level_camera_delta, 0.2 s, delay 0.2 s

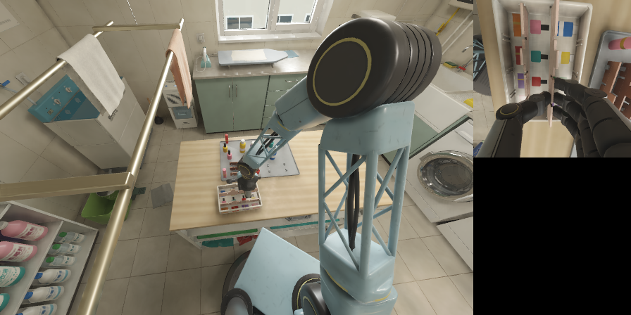R 52 809 383, -1 100 5, -15 -5 99, 0, tips 0 -12 175, 30 9 177, 0 9 177, -30 9 177. Base. Head 31 53. Camera 874, 0 80 60, 100 0 0

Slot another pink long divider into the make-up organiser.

R499504495513500502500t500527485i500487495m500485493r500486494 B500500500 E499500
